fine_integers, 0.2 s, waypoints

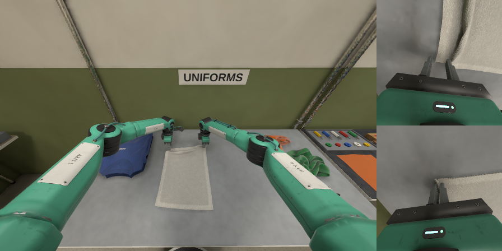R 755 -115 824, -1 0 -100, -100 -3 1, 4. L 738 135 837, -7 1 -100, -100 -2 7, 34. Base. Head 0 40. Camera 143 0 1536, 76 0 -65, 0 -100 0
75536,-11455,82373,22450,-21876,-30,450,73770,13499,83746,22175,-21684,-855,3429,0,0,0,5,6969

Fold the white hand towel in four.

75539,-11402,82378,22432,-21898,-25,0,73455,13489,81800,22069,-21620,-956,3429,-1,68,0,-41,6970
